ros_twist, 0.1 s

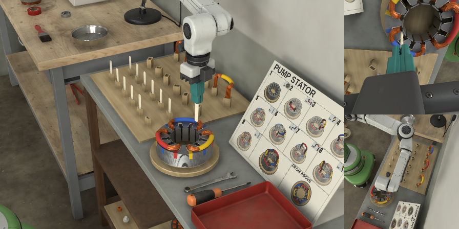R 637 -385 193, 0 0 -100, -99 -15 0, 2. Base. Camera -132 -1470 1007, 44 71 -55, 84 -54 -1

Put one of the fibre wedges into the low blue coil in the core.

twist: {linear: {x: 0.004, y: 0.002, z: -0.056}, angular: {x: 0.00, y: -0.06, z: -0.04}}
gripper: {position: 0.000}
cmd_vel: {linear: {x: 0.000, y: 0.000}, angular: {z: 0.00}}
